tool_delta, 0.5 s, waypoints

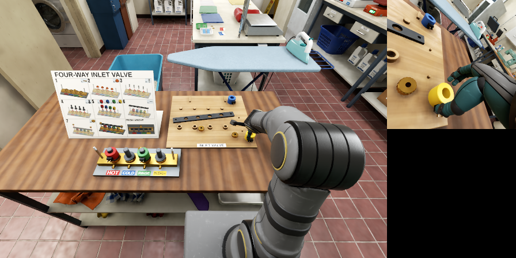R 260 572 470, 3 100 4, 56 -5 82, 52, tips 12 7 105, 20 71 106, 6 72 106. Base. Camera 1481, 0 76 65, 100 0 0

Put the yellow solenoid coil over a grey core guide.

R500500504500500500489t500505500i500491500m500495500
